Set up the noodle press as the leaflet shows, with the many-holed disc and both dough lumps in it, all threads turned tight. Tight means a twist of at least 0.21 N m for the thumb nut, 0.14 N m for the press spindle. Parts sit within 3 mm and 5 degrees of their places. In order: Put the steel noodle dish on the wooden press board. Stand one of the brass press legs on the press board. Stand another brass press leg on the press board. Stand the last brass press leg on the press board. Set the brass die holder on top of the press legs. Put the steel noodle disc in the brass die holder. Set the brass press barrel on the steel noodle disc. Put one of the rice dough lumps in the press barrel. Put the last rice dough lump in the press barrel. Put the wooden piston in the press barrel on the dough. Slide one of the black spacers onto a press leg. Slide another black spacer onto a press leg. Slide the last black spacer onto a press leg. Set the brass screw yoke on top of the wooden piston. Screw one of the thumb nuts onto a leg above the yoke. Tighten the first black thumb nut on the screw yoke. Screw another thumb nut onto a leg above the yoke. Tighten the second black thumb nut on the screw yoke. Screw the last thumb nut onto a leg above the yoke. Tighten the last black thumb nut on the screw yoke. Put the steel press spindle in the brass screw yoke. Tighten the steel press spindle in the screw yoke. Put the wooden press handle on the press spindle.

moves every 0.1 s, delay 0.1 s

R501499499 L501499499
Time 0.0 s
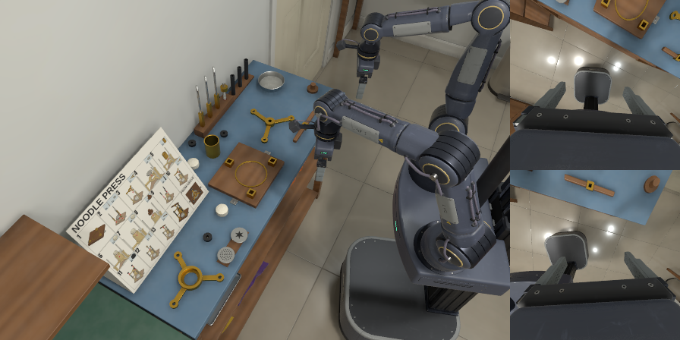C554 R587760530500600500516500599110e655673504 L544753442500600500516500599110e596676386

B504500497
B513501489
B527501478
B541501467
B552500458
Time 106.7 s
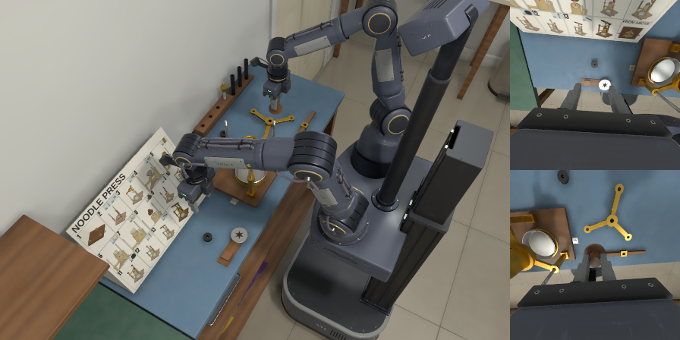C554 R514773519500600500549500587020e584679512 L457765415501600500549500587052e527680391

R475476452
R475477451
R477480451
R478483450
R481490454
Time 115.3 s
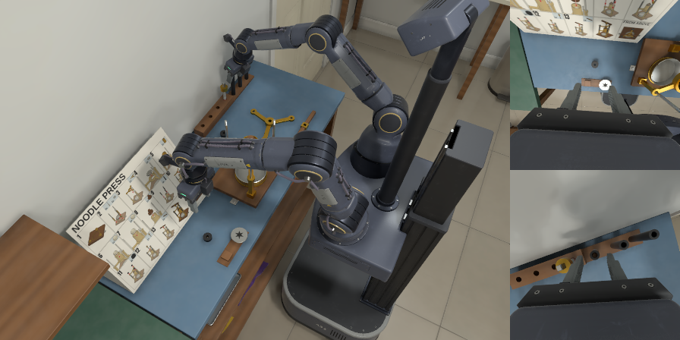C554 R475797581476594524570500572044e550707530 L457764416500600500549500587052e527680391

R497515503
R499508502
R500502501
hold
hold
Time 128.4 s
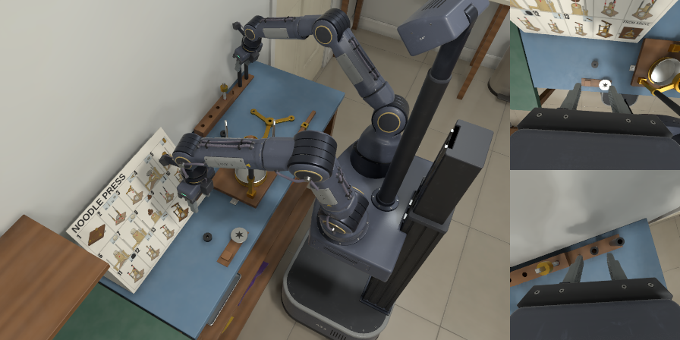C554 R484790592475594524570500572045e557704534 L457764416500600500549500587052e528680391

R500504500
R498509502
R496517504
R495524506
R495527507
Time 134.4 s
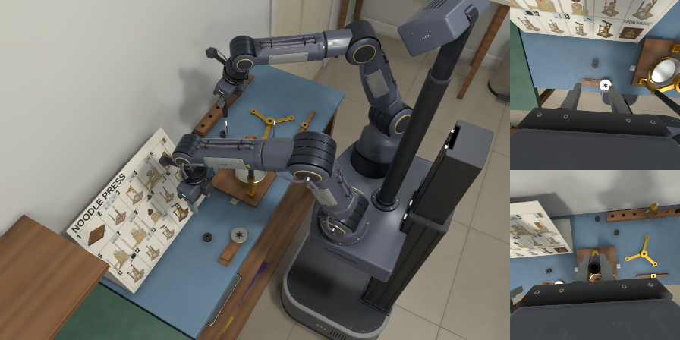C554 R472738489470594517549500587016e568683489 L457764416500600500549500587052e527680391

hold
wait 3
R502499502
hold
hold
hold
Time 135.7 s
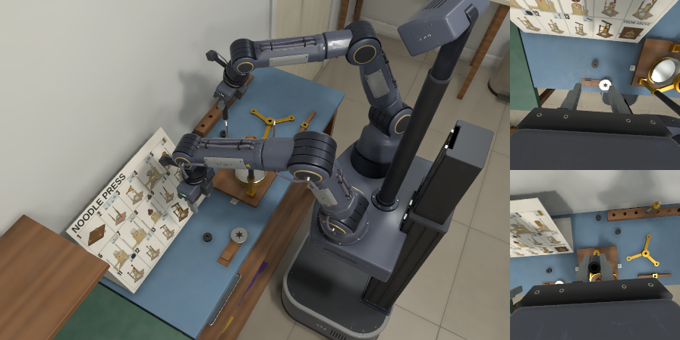C554 R472742489470594517549500587016e568683488 L457764416500600500549500587052e527680391

R501509501
R501506501
R501503500
R502501500
hold
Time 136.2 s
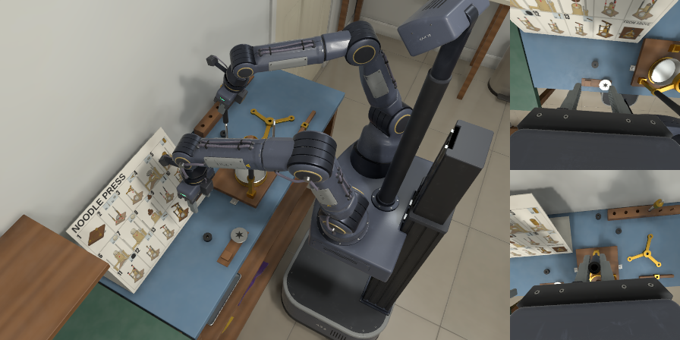C554 R472745489470594517549500587016e568683488 L457764416500600500549500587052e527680391

hold
hold
R501506500
R501515500
R502529501
R502538501
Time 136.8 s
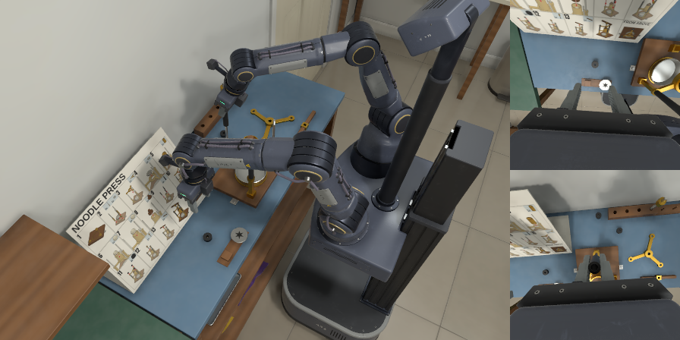C554 R472749489470594517549500587016e567683488 L457764416500600500549500587052e527680391

R502546500
R501545500
R502539500
R502531500
R502520501
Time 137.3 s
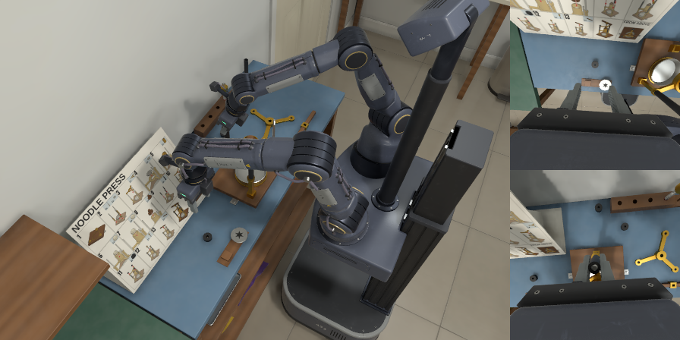C554 R472771489470594517549500587017e563686487 L457765416500600500549500587052e527680391

R502510501
R501503500
R501500500
hold
hold
R501500500500500500524
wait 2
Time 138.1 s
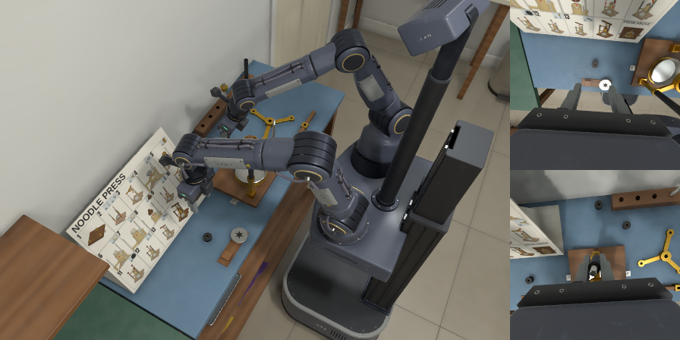C554 R472775489470594517549500587016e561687486 L457764416500600500549500587052e527680391

hold
hold
hold
hold
hold
R503495500
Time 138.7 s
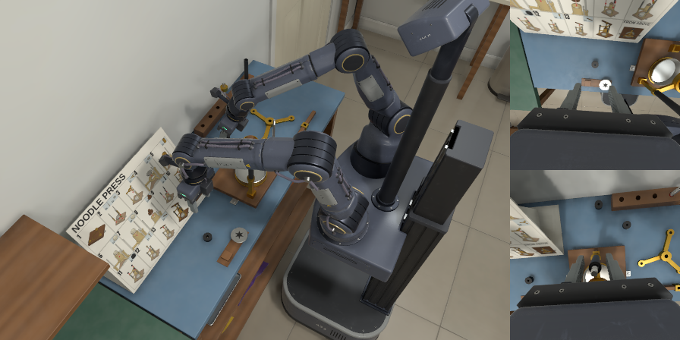C554 R472775489470594517549500587040e561687486 L457764416500600500549500587052e527680391

R505489499
R507479498
R509470497
R509460498
R508454502
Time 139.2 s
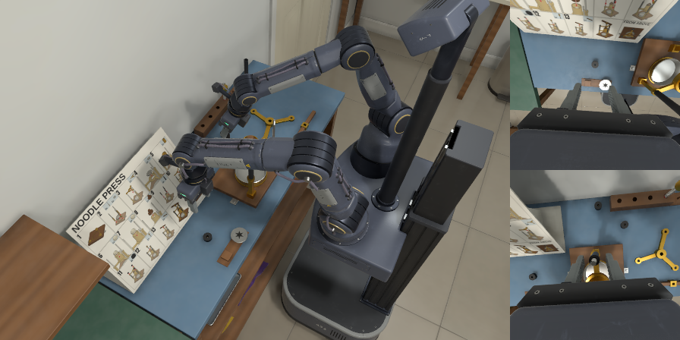C554 R474768488470594517549500587040e565685487 L457764416500600500549500587052e527680391

R506453510
R505456517
R505468529
R506484538
R507500547
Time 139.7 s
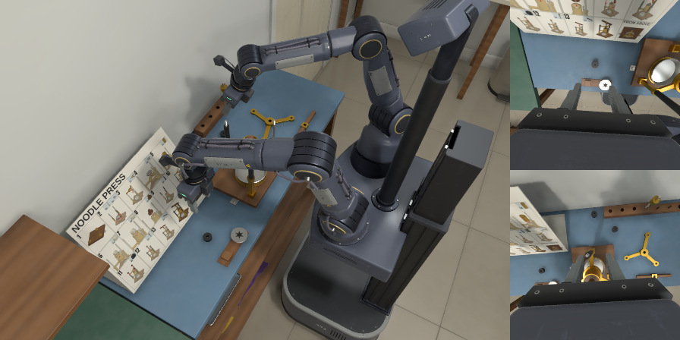C554 R477746494470594517549500587040e572681492 L457764416500600500549500587052e527680391

R508511551500500500504
R508517555
R508518554
R508518554
R508518553
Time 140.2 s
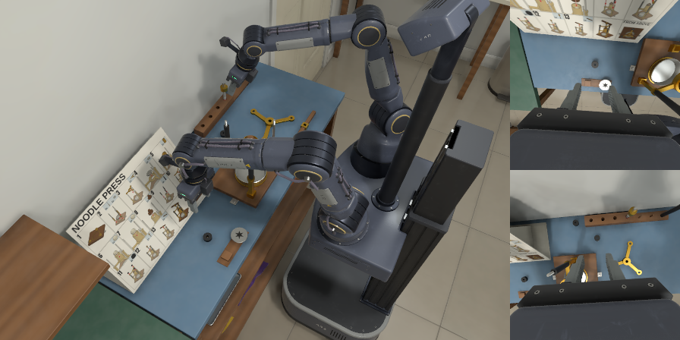C554 R480751520470594517549500587040e574680503 L457764416500600500549500587052e527680391

R508518553
R508518553
R508518553e493508519
R508518553
R508518552
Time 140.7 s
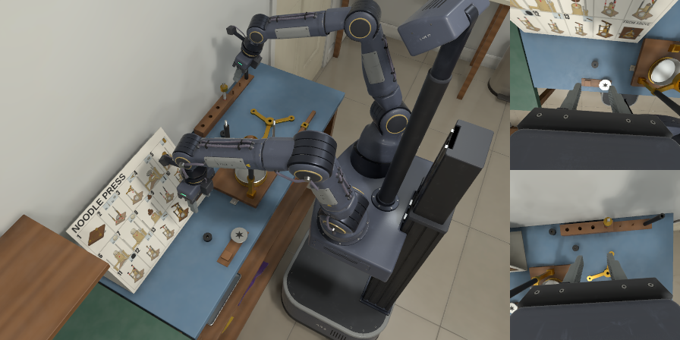C554 R484762550470594516549500587044e572684516 L457764416500600500549500587052e527680391

R508518553
R508518554
R508518552
R508518553
R507518552
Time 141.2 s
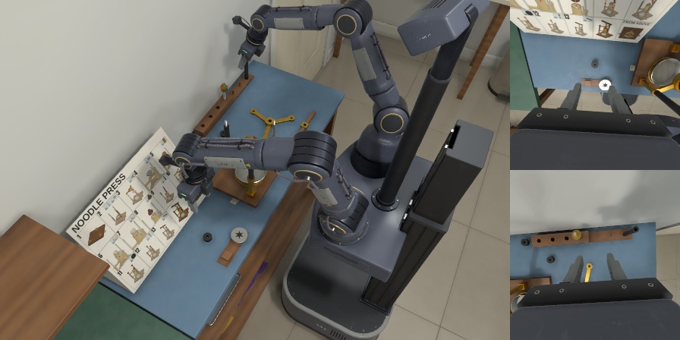C554 R487771575470594516549500587044e569690527 L457764416500600500549500587052e527680391

R507520551
R507523547
R506526539
R505527529
R503522516
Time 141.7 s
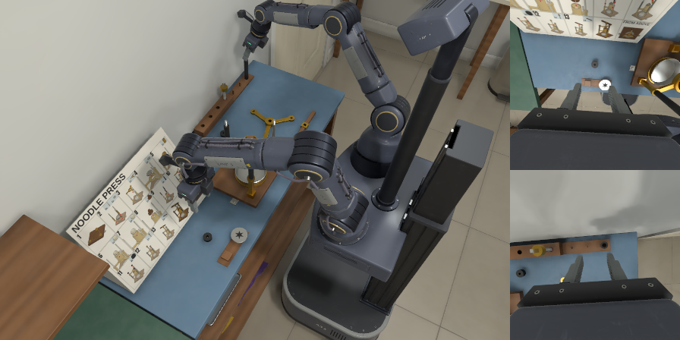C554 R491782600470594516549500587044e565702541 L457764416500600500549500587052e527680391

R502516508
hold
R501502500
hold
hold
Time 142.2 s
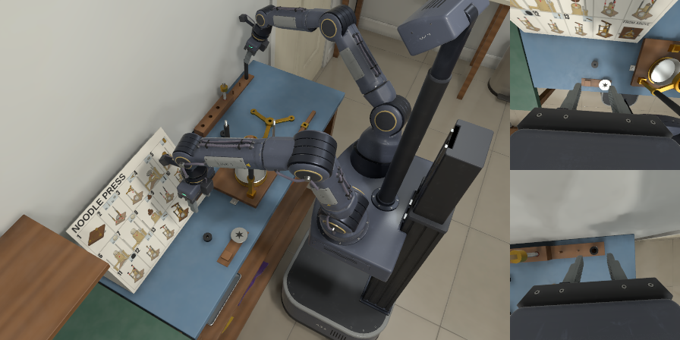C554 R491790604470594517549500587044e563707545 L457764416500600500549500587052e527680391

hold
hold
R500499499
R500499498
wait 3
R500503501
R498509502
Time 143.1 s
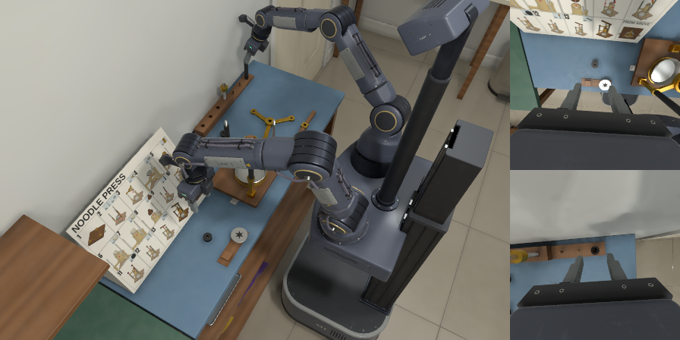C554 R491790604470594517549500587044e563707544 L457764416500600500549500587052e527680391

R495519503
R493525504
R492526505
R493522504
R496515502
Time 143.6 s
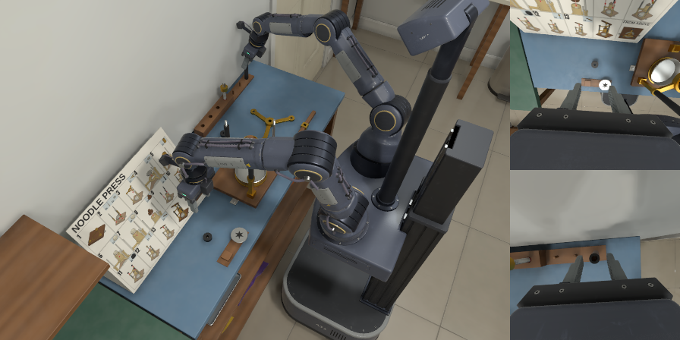C554 R488799606470594517549500587044e559714547 L457764416500600500549500587052e527680391

R498508501
hold
hold
hold
R501499500500500500460
R501499500500500500460
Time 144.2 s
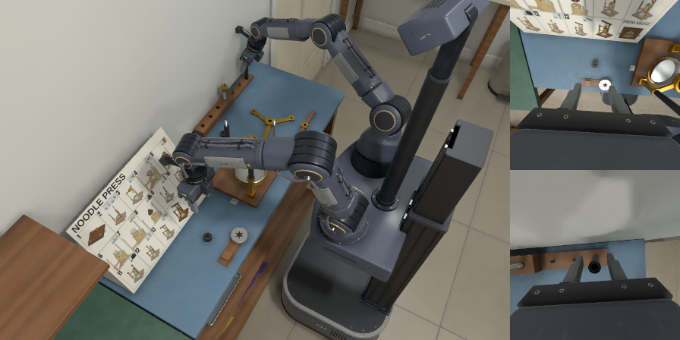C554 R487804607470594517549500587044e557717548 L457764416500600500549500587052e527680391

R501499499500500500460
R501499499
R501499499501500500465
hold
hold
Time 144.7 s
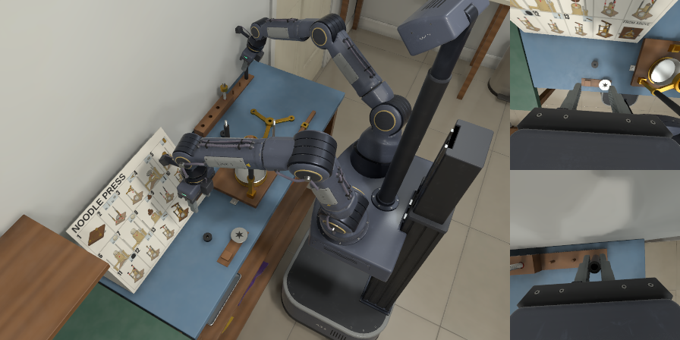C554 R487804607470594517549499587017e557717548 L457764416500600500549500587052e527680391

hold
R501497500
R501492500
R501483500
R501475499
R500474499
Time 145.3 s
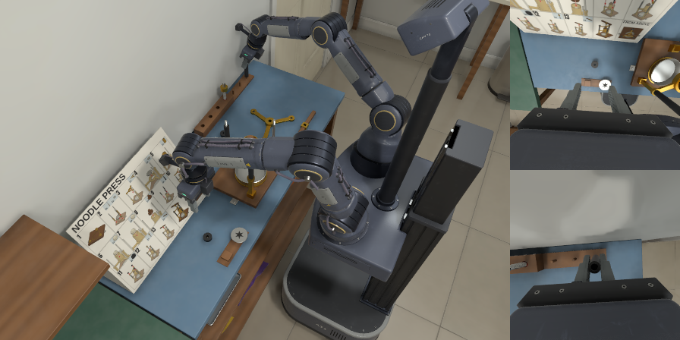C554 R487800607470594517549499587017e558716548 L457764416500600499549500587052e527680391

R500479499
R501488500
hold
R501498500
hold
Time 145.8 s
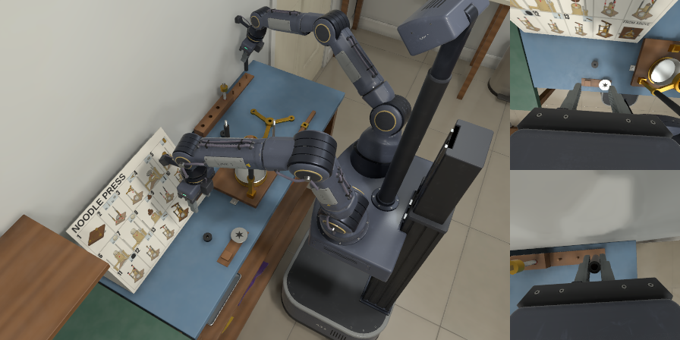C554 R487793607470594517549499587017e559713546 L457764416500600500549500587052e527680391

hold
R502496493
R504493486
R506487475
R508482464
R511477456
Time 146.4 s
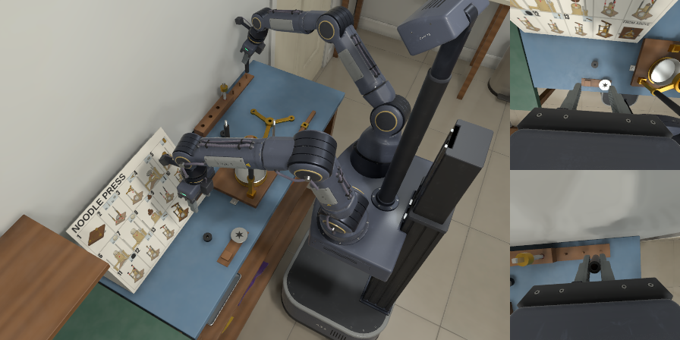C554 R488788598470594518549499587017e563704541 L457764416500600499549500587052e527680391

R512475450499500500500
R512475449
R511475449
R512475448
R512475449
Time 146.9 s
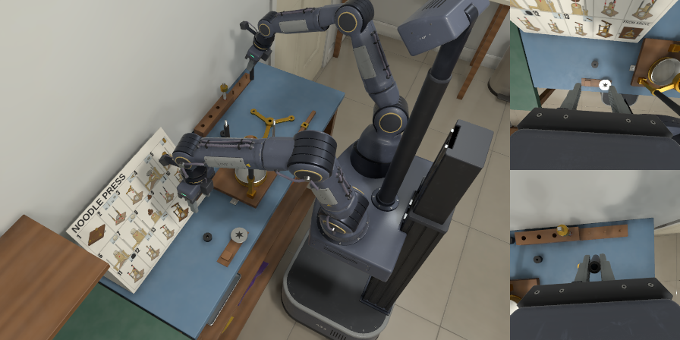C554 R493777574470594517549500587017e571690529 L457764416500600499549500587052e527680391

R512475448
R512474448
R512475449
R511475450
R512475449
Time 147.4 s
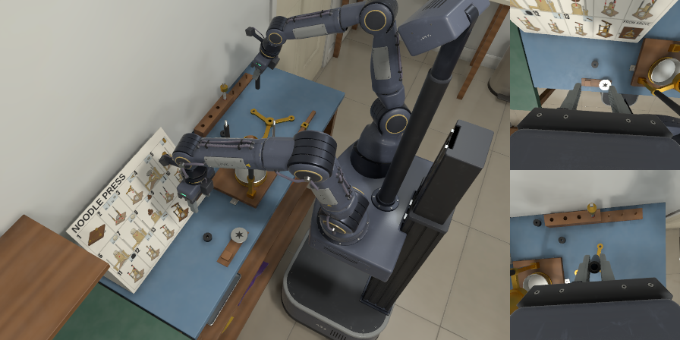C554 R499764548470594517549500587017e584680516 L457764416500600500549500587052e527680391

R512475449
R512475449e522493486
R511475449
R512475448
R512475449
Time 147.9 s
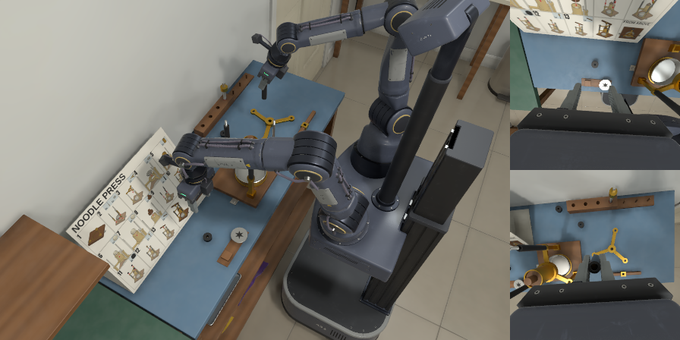C554 R504752521470594517549500587017e596675509 L457764416500600500549500587052e527680391

R512475450
R511476450
R511479453
R510484458
R508489469
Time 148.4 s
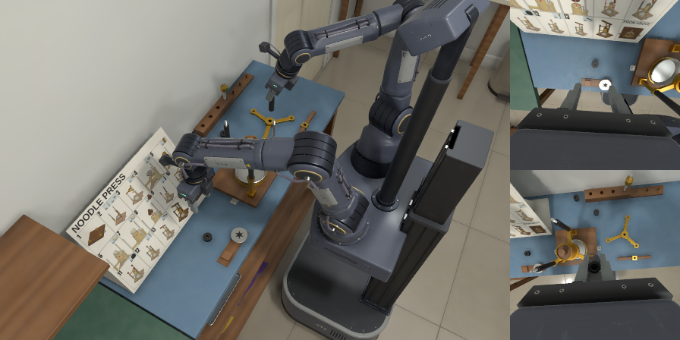C554 R510740496470594517549500587017e603674505 L457764416500600500549500587052e527680391

R505494480
R503498492
R502500497
hold
hold
hold
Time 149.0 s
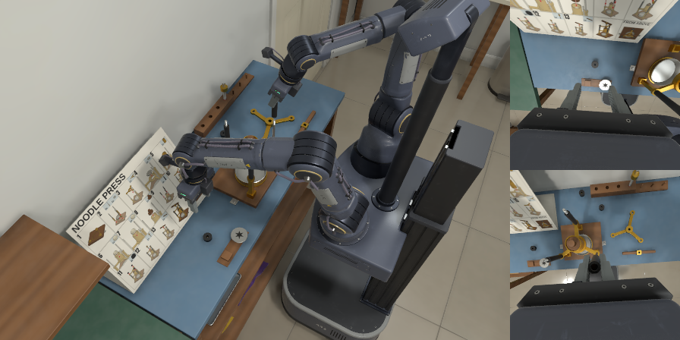C554 R511738489470594517549500587017e603674503 L457764416500600500549500587052e527680391

hold
R502499501
R502500502
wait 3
R501501500
R501504500
R502508500
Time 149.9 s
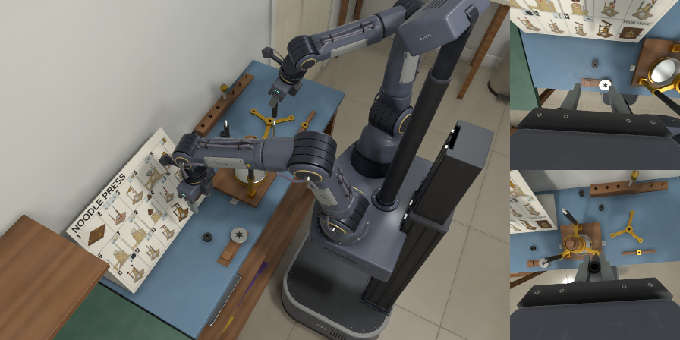C554 R511739489470594517549500587017e603674503 L457764416500600500549500587052e527680391

R502511500
R501511500
R501509500
R501506500
R502503500
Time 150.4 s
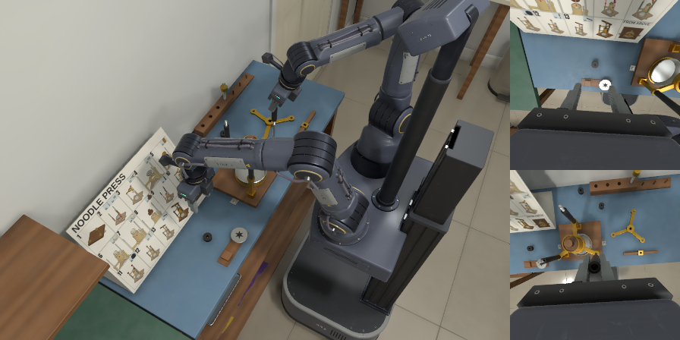C554 R511744489470594517549500587017e602674503 L457764416500600500549500587052e527680391

R502501500
hold
hold
hold
R501507500
R501516500
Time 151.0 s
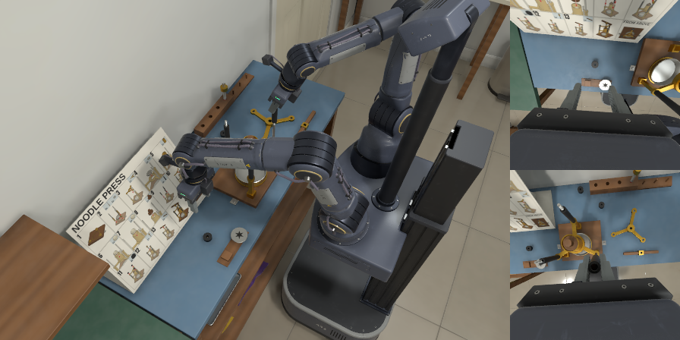C554 R511745489470594517549500587017e602674503 L457764416500600500549500587052e527680391

R501529500
R502538500
R502545501
R502544501
R502539500e484502487
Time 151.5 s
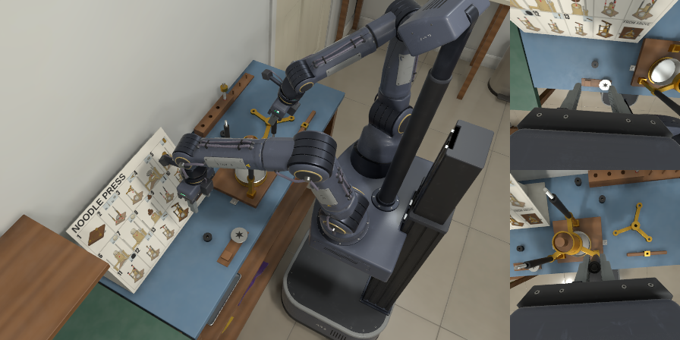C554 R511761489470594517549500587017e597674500 L457764416500600500549500587052e527680391

R502532500e485502487
R501520500
R501509500
R501503500
hold
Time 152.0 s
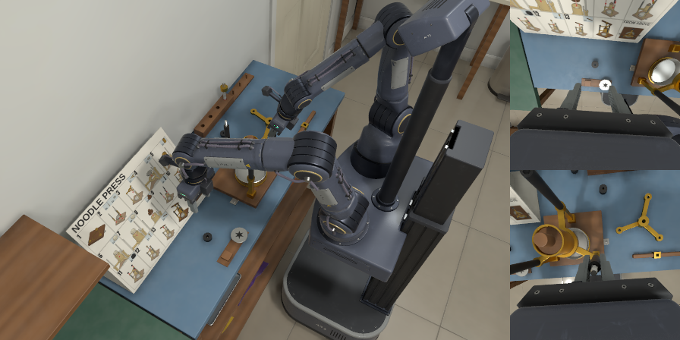C554 R511775489470594517549500587017e591675496 L457764416500600500549500587052e527680391

hold
R501501500500499500523
hold
hold
hold
hold
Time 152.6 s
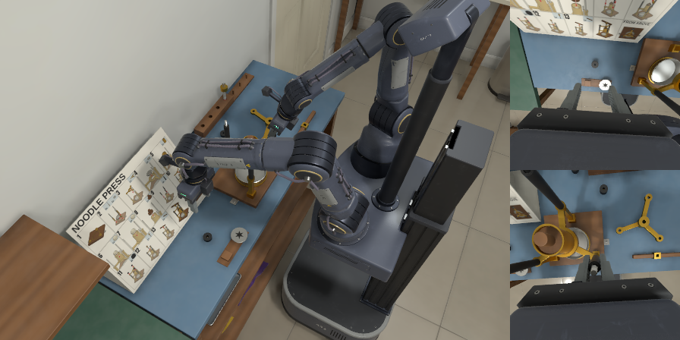C554 R511775489470594517548500588023e591675496 L457764416500600500549500587052e527680392

hold
hold
hold
hold
hold
